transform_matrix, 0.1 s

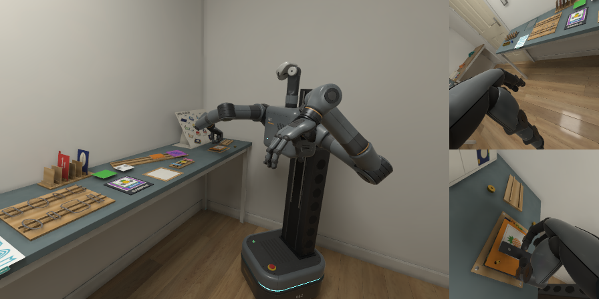R 299 -502 853, -10 16 -98, -87 -50 1, 6, tips 17 30 108, 25 59 109, 6 45 65, -13 42 58. L 387 468 1045, 0 0 -100, -100 0 0, 96, tips 17 13 122, 29 -106 123, 6 -107 125, -18 -107 121. Base. Camera 789 1027 1257, -33 -91 -27, -94 33 3
right matrix: 0.489 -0.867 -0.098 0.299 -0.852 -0.499 0.161 -0.502 -0.188 0.005 -0.982 0.853; gripper: 0.006; thumb: 0.017 0.030 0.108; index: 0.025 0.059 0.109; middle: 0.006 0.045 0.065; ring: -0.013 0.042 0.058
left matrix: 0.000 -1.000 0.000 0.387 -1.000 0.000 0.000 0.468 0.000 0.000 -1.000 1.045; gripper: 0.096; thumb: 0.017 0.013 0.122; index: 0.029 -0.106 0.123; middle: 0.006 -0.107 0.125; ring: -0.018 -0.107 0.121
base: 0.000 0.000 0.000

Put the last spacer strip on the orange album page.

right matrix: 0.485 -0.869 -0.100 0.301 -0.853 -0.495 0.166 -0.502 -0.194 0.004 -0.981 0.837; gripper: 0.000; thumb: 0.018 0.034 0.106; index: 0.025 0.056 0.107; ring: -0.013 0.042 0.059
left matrix: 0.000 -1.000 0.000 0.386 -1.000 0.000 0.000 0.468 0.000 0.000 -1.000 1.045
